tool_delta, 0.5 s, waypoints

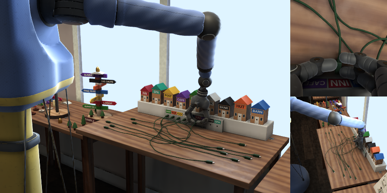R 299 614 1777, -15 98 10, -83 -18 53, 3, tips 0 -14 159, 15 10 160, -15 13 160. Base. Camera 649, 0 25 97, 100 0 0

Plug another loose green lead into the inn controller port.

R495500500500500500497t500511492i500492494m500490495 B500500500
